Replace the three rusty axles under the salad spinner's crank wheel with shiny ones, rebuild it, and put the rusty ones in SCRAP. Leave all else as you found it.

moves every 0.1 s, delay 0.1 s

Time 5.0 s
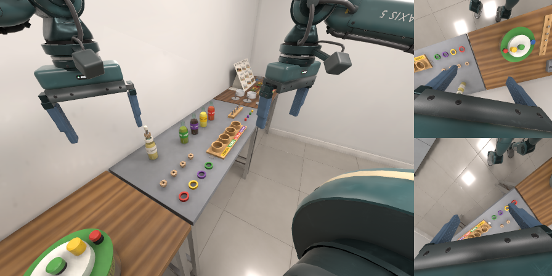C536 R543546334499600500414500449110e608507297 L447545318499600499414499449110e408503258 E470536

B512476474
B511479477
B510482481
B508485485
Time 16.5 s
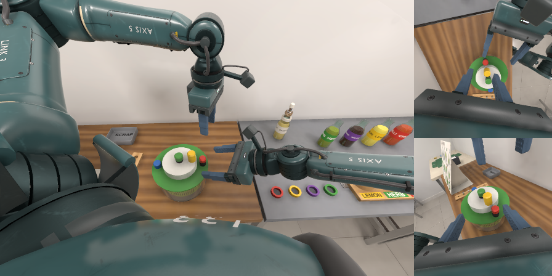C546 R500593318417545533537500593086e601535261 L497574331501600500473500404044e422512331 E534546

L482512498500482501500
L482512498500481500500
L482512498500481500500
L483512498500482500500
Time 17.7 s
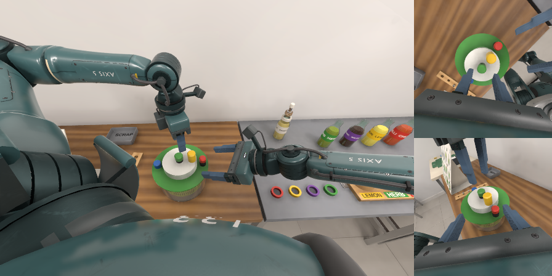C546 R500593318417545533537500593086e601535261 L476589328500600500551500414044e401531320 E534546

L494506499500490500500
L498503500500494500500
hold
hold
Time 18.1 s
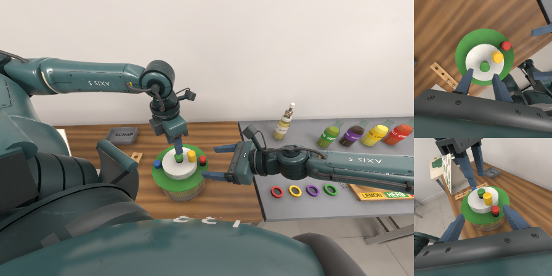C546 R500593318417545533537500593086e601535261 L474592328500600500562500421044e400532319 E534546

hold
hold
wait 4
R489503504 L501508499
R477507509 L502517499
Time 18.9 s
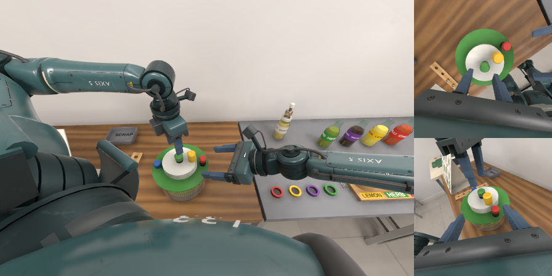C546 R499594318417545533537500593086e600536262 L474593328500600500561500421044e400532320 E534546

R465511514 L502523499
R459512517501500500500 L503524499
R457512517 L502520499
R461512515 L501515500500500500460
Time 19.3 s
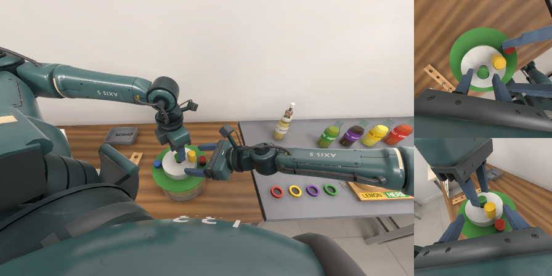C546 R483598324417545532536500593086e586541271 L475602327500600500561500421044e402533322 E534546

R473512510 L500508500500500500460
R485512505 L500503500500500500460
R496508502
R499505501 L501499500
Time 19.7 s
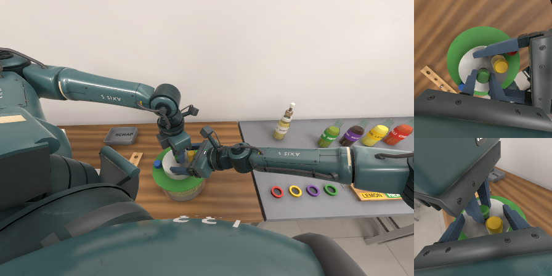C546 R475603327417545533536500593086e578545274 L475604327500600500561500421027e402533322 E534546

R501505500 L500495500
R501508499 L500491500
R501511499 L500489500
R501514500 L500489501
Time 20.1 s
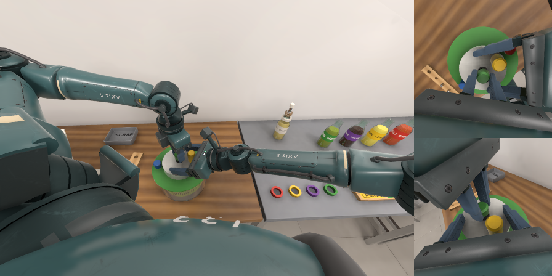C546 R474603328416543533537501593086e578548274 L475602328500600501561501421027e402533322 E534546

L500490501
L499492501
L499492501
L500491501
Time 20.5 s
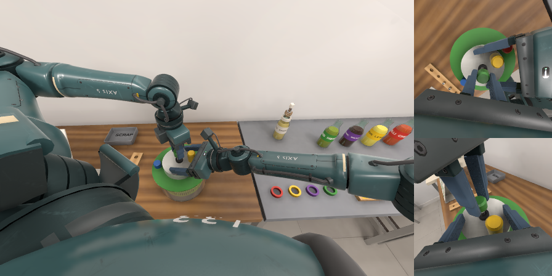C546 R474603328415542533537501593086e579549274 L475597328500600500561500421027e401533321 E534546

L500490501
L500490501
L500494502
hold
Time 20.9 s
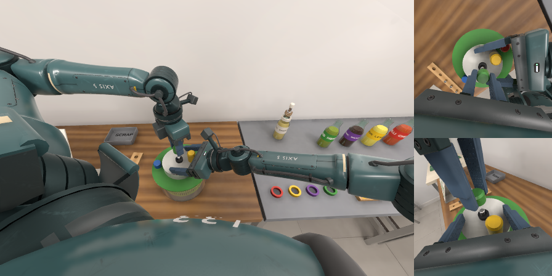C546 R474603328415541533537501593086e579549274 L475594328500600500561500421027e401532321 E534546

hold
hold
L500500501
R502513500
R502506500
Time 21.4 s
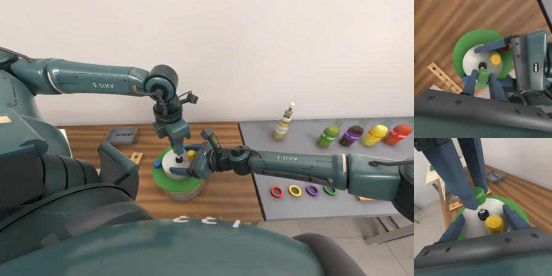C546 R474603328415541533537501593086e579549274 L475593328500600500561500421027e401532321 E534546

R503498499500500496524
R509491497
R517484494 L500500502
R530483489 L503502509500501500500
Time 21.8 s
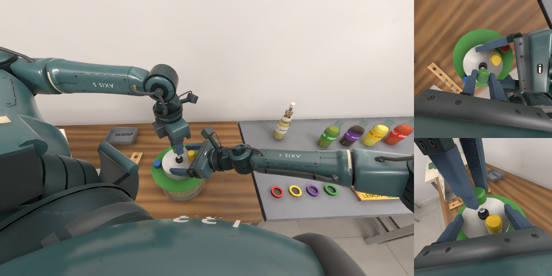C546 R477601326416544533537500593101e582543272 L476593327500600500561500421027e401532321 E534546

R538485484 L506506520500502500500
R542486483 L509512532500503500500
R539487484 L511519539500505500500
R531490488 L511524542500506500500
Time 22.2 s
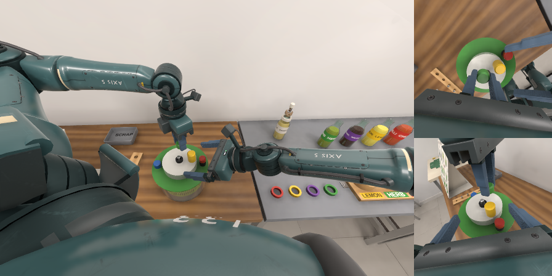C546 R493594320417544533537499593110e597537264 L478597337500600500558500419027e406531325 E534546

R521494491e515489487 L511526543501506500500
R511497495e508491493 L510529542501505499500
Re501496499 L509532539
L507536535501498499500
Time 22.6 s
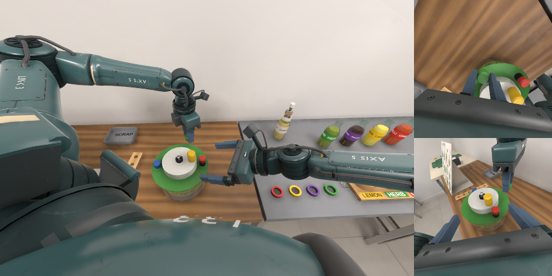C546 R500592317417545533537499593110e601534260 L482608355500600500552500415027e416531332 E534546

L505540531501494500500
R500500500499500500500 L504544527500493500500
L504545522500493500500
L504542514501495500500
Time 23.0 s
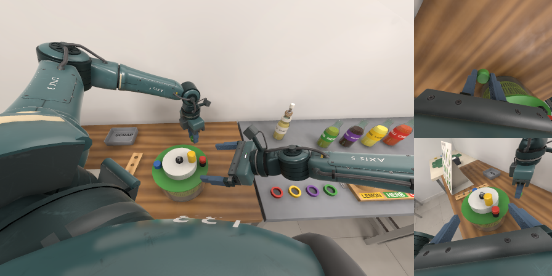C546 R500592317417545533537500593110e601533261 L484626367500600499558500418027e426537338 E534546

L502537506501497499500
R500500500 L501526502
L500516500
L500507500
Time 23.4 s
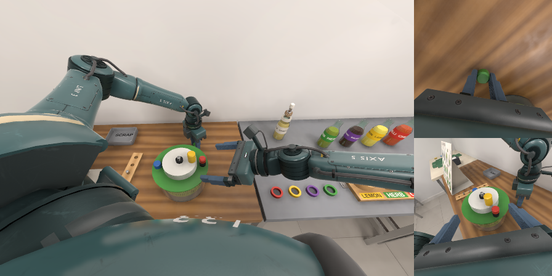C546 R500592317417545533537500593110e601533261 L485639370501600500561500421027e431542339 E534546

L500502500500500500516
hold
hold
hold
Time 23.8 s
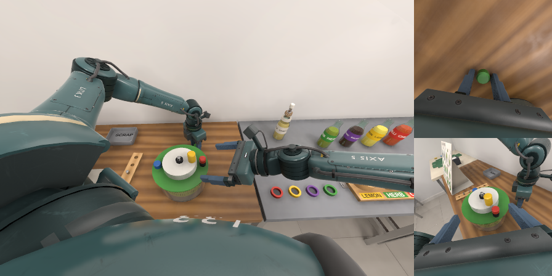C546 R500592317417545533537500593110e601534261 L485640370500600500561500421043e431542339 E534546

L500498500
L500488500
Re500501500 L499475499e492486498
L497461493500501500497
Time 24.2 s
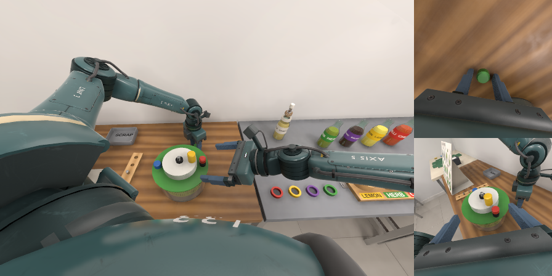C546 R500593317417545533536500593110e601534261 L485637370501600500561500421043e429540338 E534546

L494454485500502501500
L494451477500503501500
L495452472500503500500
L495454468499502500500
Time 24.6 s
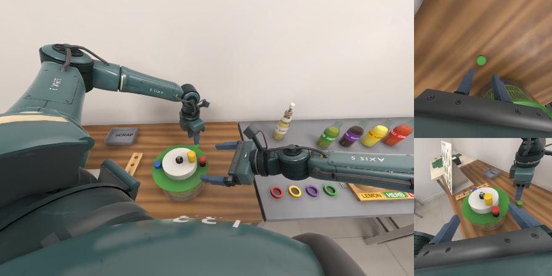C546 R500593317417545533536500593110e601534261 L483618363500600501558500419040e419533334 E534546

L494457465
L492461461
L491466457500498500500
L489474452499497500500
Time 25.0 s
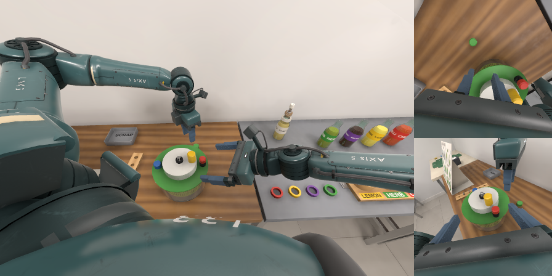C546 R500593317417545532536500593110e601534261 L480601348501600501558500418040e408531327 E534546

L487482452499497501500
L488493460499498501500
L492500471
L496503484499499500500
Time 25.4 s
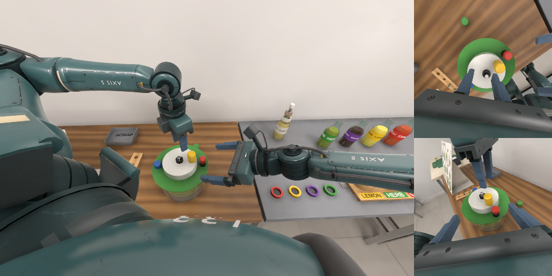C546 R500593317417545533536500593110e601534261 L476594330500600501561500420040e401533321 E534546

hold
hold
L500500500
hold
hold
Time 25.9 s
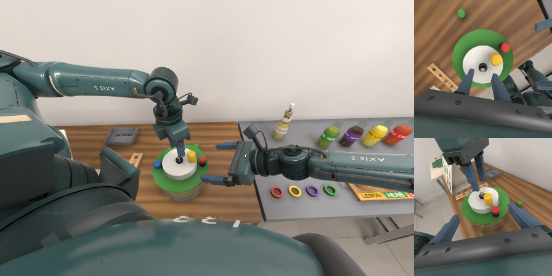C546 R500593317417545533536500593110e601534261 L475595328500600500561500421040e401534321 E534546

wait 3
L500509500
L500518500
L499524499
L500524499
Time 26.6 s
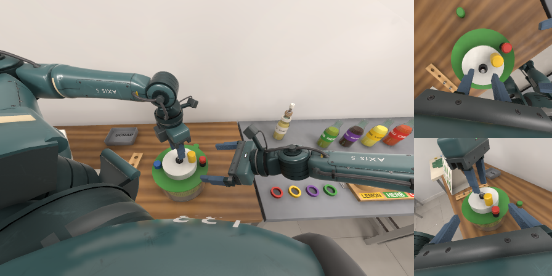C546 R500593317417545533536500593110e601534261 L475600328500600500561500421040e401535321 E534546

L500520500
L500515500
L500508500
hold
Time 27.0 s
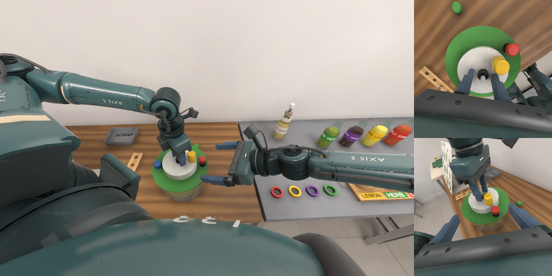C546 R500593317417545533537500593110e601534261 L475607327500600500561500421040e402536322 E534546

hold
L500500500500500500460
hold
hold
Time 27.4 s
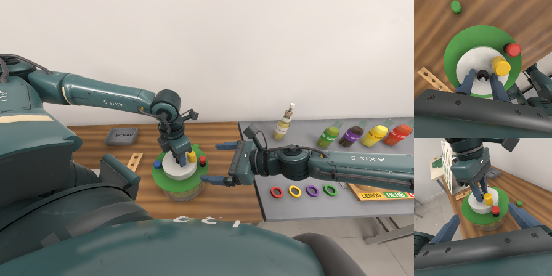C546 R500593317417545533536500593110e601534261 L475608327500600500561500421026e402536322 E534546

hold
hold
hold
L500498500
L500490500
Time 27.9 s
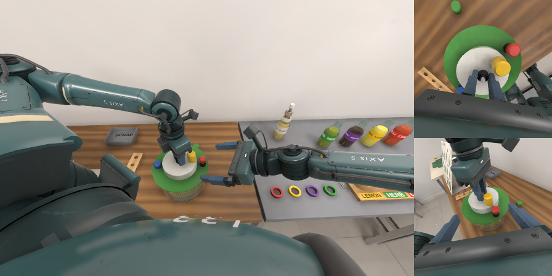C546 R500593317417545533536500593110e601534261 L475607327500600500561500421024e402536322 E534546

L500482502
L498481512
L497487524500501500500
L495498538500502500500
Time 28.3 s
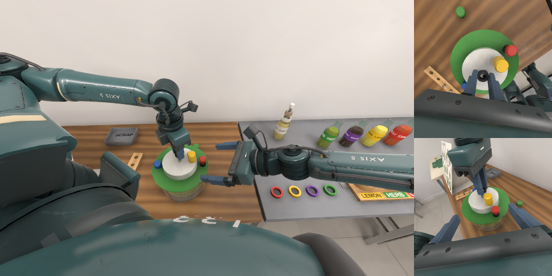C546 R500593317417545533536500593110e601534261 L475601332500600500561500421024e401535321 E534546

L495508547500503500500
L495516550500503500500e510496508
L495520549501503500500e513496511
L496524546e516497513
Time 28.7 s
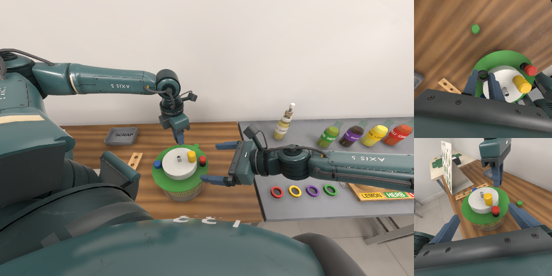C546 R500592317417545533537500593110e601533261 L472606352501600499557499418024e405533324 E534546

L496530542
L497535540501499500500
L497538537501498500500
L498540534500497500500
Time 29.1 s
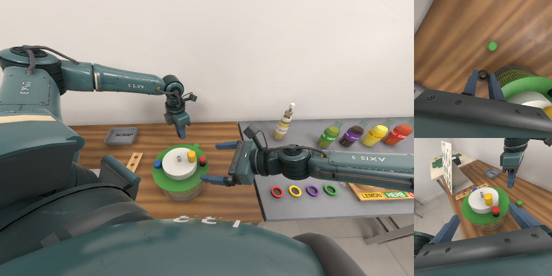C546 R500592317417545533537500593110e601534261 L470619369500600500558500419024e413535331 E534546

L497542531500497500500
L498541522501497500500
L499537512
L500527504
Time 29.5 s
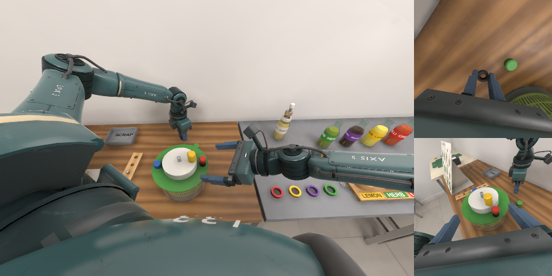C546 R500592317417545533537500593110e601534261 L469636378500600500561500421024e422541336 E534546

L500517500
L500508499
L500503500500500500517
hold
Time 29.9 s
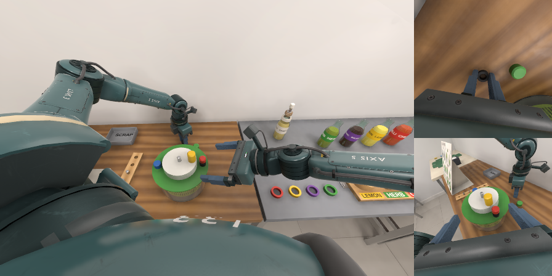C546 R500592317417545533536500593110e601534261 L469640378500600500561500421026e424543336 E534546

hold
hold
L501499499e500496500
L501489498500499500500e498493500
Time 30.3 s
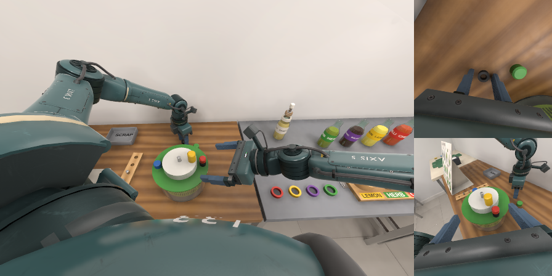C546 R500592317417545533536500593110e601533261 L469640378500600500561500421040e424542337 E534546

L501477497500497500500e490488496
L502465489500492500500e483486493
L505458480499488500500e480483489
L508455474500486500500
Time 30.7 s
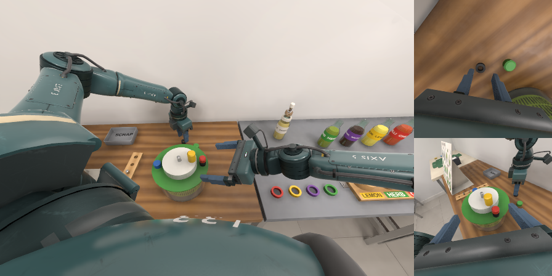C546 R500592317417545533536500593110e601533261 L471627374500600500569500427041e418536334 E534546

L510456471500487500500
L511457469499487500500
L512459469499488500500
L513462466499488500500
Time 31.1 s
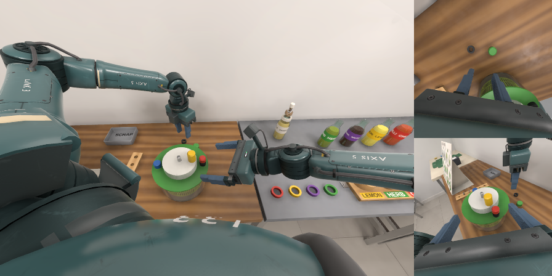C546 R500592317417545532536500593110e601533261 L475609362501600501581500441041e411532329 E534546

L513465462499488500500
L513469459499488500500
L513473456499488500500
L513478454499488500500e502490500
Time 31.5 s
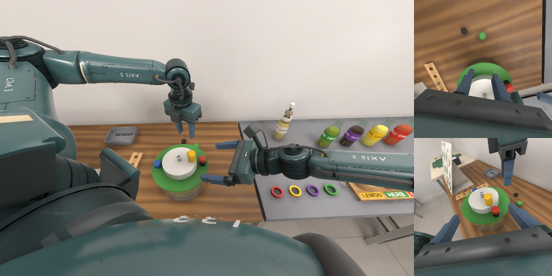C546 R500592317417545533536500593110e601533261 L481595345501600501590500456041e409530327 E534546

L513482454499489500500
L510490463499491501500
L507497473499493500500
L503500486499496500500
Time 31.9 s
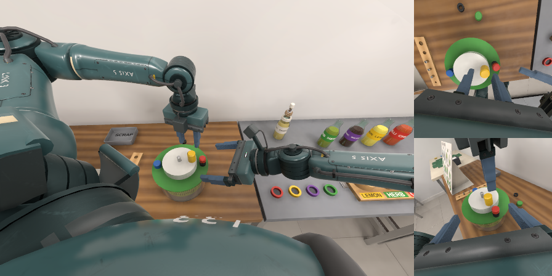C546 R500592317417545533536500593110e601533261 L485591330500600500595500469041e411527328 E534546

hold
L500500500
L500500500500500500500
hold
hold
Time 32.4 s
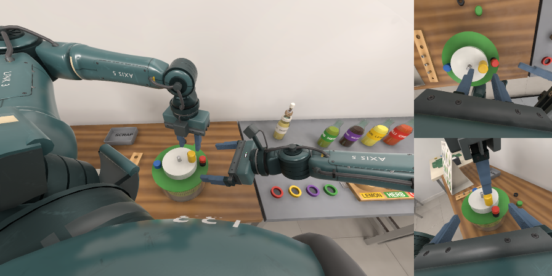C546 R500592317417545533536500593110e601533261 L486591328500600500595500470041e411526328 E534546

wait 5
L501509501
L501519501
L501526500
L500526500
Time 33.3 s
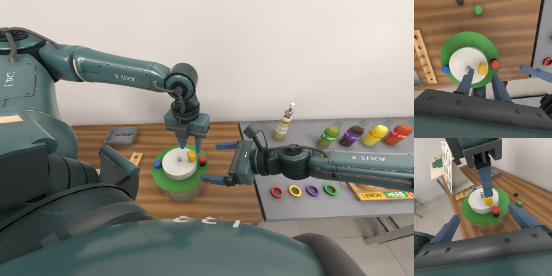C546 R500592317417545533537500593110e601533261 L486596328500600500595500470041e412528329 E534546

L500522500
L500516500
L500508500
hold
